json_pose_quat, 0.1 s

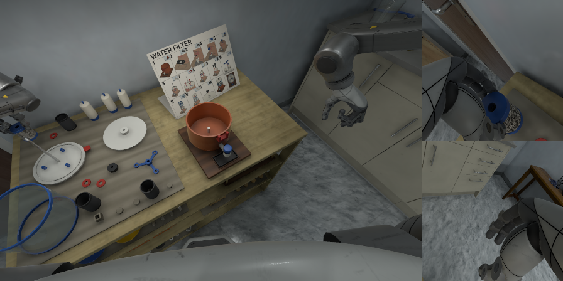R 490 -464 205, 0 0 -100, -51 -86 0, 42, tips 14 22 134, 26 79 135, 7 80 135, -11 44 71. L 642 702 106, 0 0 -100, 10 -100 0, 40, tips 14 -22 134, 26 -78 136, 6 -78 135, -11 -45 61. Base. Head -6 56. Camera 128 -6 670, 56 -6 -83, -10 -100 0
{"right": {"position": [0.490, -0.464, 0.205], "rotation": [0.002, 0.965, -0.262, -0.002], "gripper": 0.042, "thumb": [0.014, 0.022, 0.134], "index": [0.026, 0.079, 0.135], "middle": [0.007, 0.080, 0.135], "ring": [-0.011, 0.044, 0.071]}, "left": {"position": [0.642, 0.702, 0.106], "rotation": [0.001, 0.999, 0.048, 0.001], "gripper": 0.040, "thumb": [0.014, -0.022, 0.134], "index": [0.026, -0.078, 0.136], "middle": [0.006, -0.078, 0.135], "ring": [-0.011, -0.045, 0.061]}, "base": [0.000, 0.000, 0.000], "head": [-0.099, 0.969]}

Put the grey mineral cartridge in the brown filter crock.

{"right": {"position": [0.490, -0.464, 0.206], "thumb": [0.014, 0.021, 0.134], "middle": [0.006, 0.080, 0.135]}, "left": {"position": [0.640, 0.674, 0.112], "rotation": [0.001, 1.000, 0.018, 0.001], "gripper": 0.025, "thumb": [0.015, -0.042, 0.129], "index": [0.025, -0.067, 0.133], "middle": [0.006, -0.068, 0.132], "ring": [-0.011, -0.047, 0.060]}, "head": [-0.100, 0.967]}
